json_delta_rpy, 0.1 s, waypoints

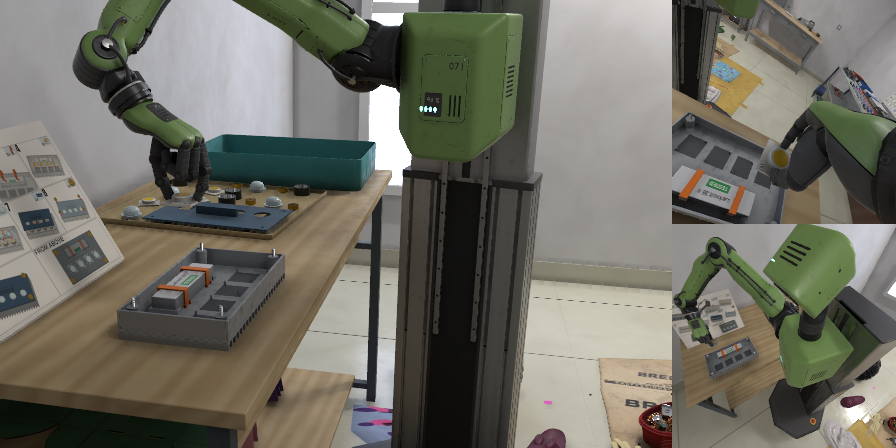R 442 -303 204, -3 4 -100, -13 99 4, 20, tips 15 23 124, 16 71 125, 6 45 63, -10 42 56. Base. Camera 1277 331 461, -87 -40 -28, -42 91 2

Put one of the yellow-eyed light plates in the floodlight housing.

{"arm": {"position": {"x": -0.3, "y": -0.4, "z": -0.1}, "rotation": {"roll": 0.0, "pitch": 0.2, "yaw": -0.7}, "grip": 0.05, "thumb": {"thumb_x": 0.4, "thumb_y": 8.3, "thumb_z": -1.5}, "index": {"index_x": 0.1, "index_y": -8.3, "index_z": -1.7}, "middle": {"middle_x": 0.0, "middle_y": 0.0, "middle_z": 0.4}, "ring": {"ring_x": 0.1, "ring_y": -0.8, "ring_z": 0.5}}, "base": {"forward": 0.0, "left": 0.0, "turn_left": 2.5}}
